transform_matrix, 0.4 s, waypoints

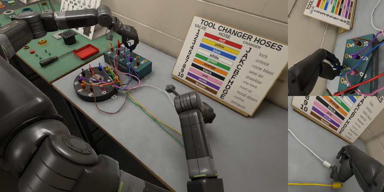R 481 -299 41, 1 0 -100, 97 -26 1, 15, tips 17 26 107, 17 68 108, 6 43 74, -10 40 66, -21 39 60. L 638 197 115, 24 19 -95, -69 72 -3, 7, tips 15 -33 124, 25 -57 126, 7 -55 126, -10 -42 56, -22 -41 51. Base. Camera 17 -406 645, 53 43 -73, 64 -77 0
right matrix: 0.258 0.966 0.009 0.481 0.966 -0.258 -0.003 -0.299 -0.001 0.010 -1.000 0.041; gripper: 0.015; thumb: 0.017 0.026 0.107; index: 0.017 0.068 0.108; middle: 0.006 0.043 0.074; ring: -0.010 0.040 0.066; little: -0.021 0.039 0.060
left matrix: -0.682 -0.690 0.243 0.638 -0.665 0.723 0.189 0.197 -0.306 -0.033 -0.951 0.115; gripper: 0.007; thumb: 0.015 -0.033 0.124; index: 0.025 -0.057 0.126; middle: 0.007 -0.055 0.126; ring: -0.010 -0.042 0.056; little: -0.022 -0.041 0.051
base: 0.000 0.000 0.000

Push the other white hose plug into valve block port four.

right matrix: 0.258 0.966 0.010 0.481 0.966 -0.258 -0.003 -0.299 -0.001 0.010 -1.000 0.041; little: -0.021 0.039 0.059
left matrix: -0.683 -0.690 0.240 0.639 -0.668 0.722 0.179 0.197 -0.297 -0.038 -0.954 0.106; gripper: 0.000; thumb: 0.016 -0.051 0.118; index: 0.022 -0.049 0.122; middle: 0.005 -0.046 0.122; ring: -0.010 -0.042 0.057; little: -0.021 -0.041 0.051
